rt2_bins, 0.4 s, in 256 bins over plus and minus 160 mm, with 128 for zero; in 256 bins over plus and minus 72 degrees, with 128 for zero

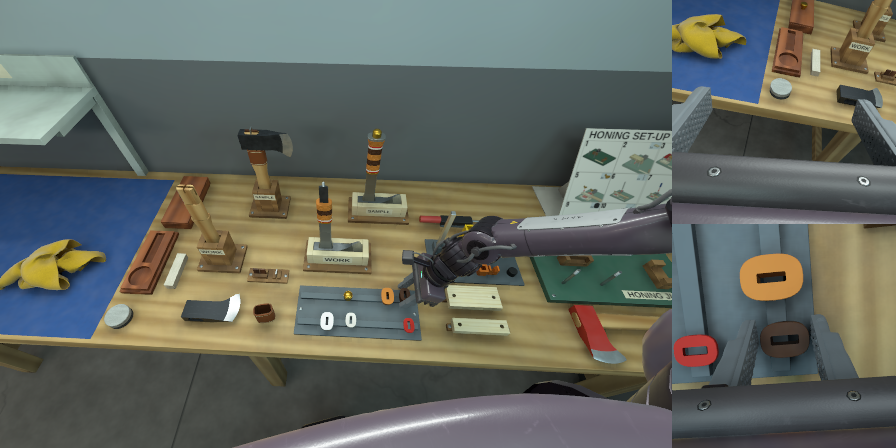R 419 -263 30, 11 39 -91, 96 -28 0, 41. L 265 541 305, 88 -24 -42, -22 -97 10, 110. Base. Head -13 52. Camera 126 -16 760, 60 -14 -79, -22 -97 0

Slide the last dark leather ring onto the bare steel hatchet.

0 129 128 133 128 128 128 184 128 128 128 128 128 128 0 128 128 128 128 128
